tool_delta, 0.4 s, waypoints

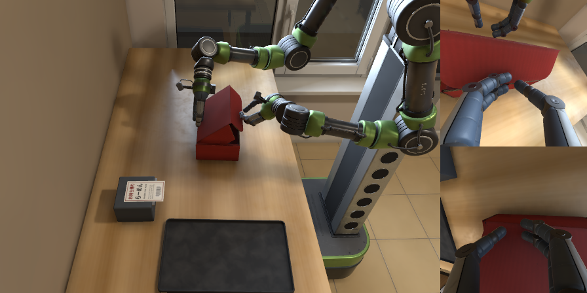R -50 815 921, -9 95 -28, -5 28 96, 24, tips 0 -21 146, 12 20 146, -12 20 146. L 116 791 939, -66 61 44, 29 -33 90, 6, tips 0 10 144, 12 -12 146, -12 -15 147. Base. Camera 928, 2 72 70, 100 -3 0

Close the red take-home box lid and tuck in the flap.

R457491468500499501499t500501500i500500500m500499500 L501486525500499500511t500505502i500486504m500501500 B500500500
